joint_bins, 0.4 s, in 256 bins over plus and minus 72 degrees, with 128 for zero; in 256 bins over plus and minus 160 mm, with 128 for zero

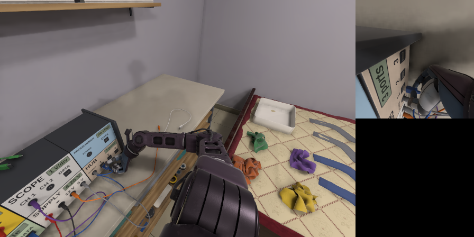R joints 7 59 -18 95 98 -48 124, 489 -265 840, 63 78 -5, -3 -5 -100, 0, tips 13 29 91, 16 46 92, 6 38 53, -9 36 47, -18 35 43. Torso joints 642. Base. Head -66 39. Camera 84 -82 1374, 31 -71 -63, -92 -40 0

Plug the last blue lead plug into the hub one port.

133 127 126 123 132 120 128 0 128 128 128 128 128 128 128 128 128 128 128 128 128 128 128 128 128 128 128 128 128
